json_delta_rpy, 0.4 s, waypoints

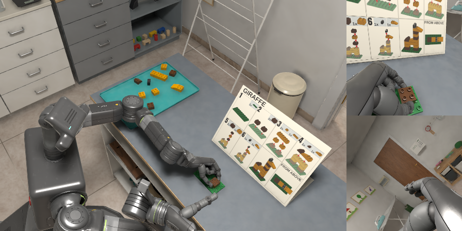R 451 -447 423, 99 -11 6, -12 -99 10, 96, tips 15 -12 123, 21 106 124, 4 106 125, -13 107 122, -28 104 102. L 611 -160 34, 21 -66 -72, -96 -29 -1, 15, tips 15 -27 124, 15 -68 125, 6 -45 63, -10 -42 56, -22 -42 51. Base. Camera 220 -716 1174, 24 62 -75, 94 -35 0

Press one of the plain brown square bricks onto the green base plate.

{"right": {"position": {"x": -0.2, "y": 0.0, "z": 0.1}, "thumb": {"thumb_x": 0.0, "thumb_y": 0.1, "thumb_z": 0.0}}, "left": {"position": {"x": -0.5, "y": -0.3, "z": -6.8}, "rotation": {"roll": 0.1, "pitch": 0.2, "yaw": 0.2}, "grip": 0.01, "thumb": {"thumb_x": 1.0, "thumb_y": -13.3, "thumb_z": -3.2}, "index": {"index_x": 1.9, "index_y": 13.2, "index_z": -3.1}, "middle": {"middle_x": 0.0, "middle_y": 0.0, "middle_z": -0.1}, "ring": {"ring_x": -0.1, "ring_y": -0.2, "ring_z": -0.3}, "little": {"little_x": 0.7, "little_y": 0.9, "little_z": 0.6}}, "base": {"forward": -0.1, "left": 0.2, "turn_left": 0.0}}
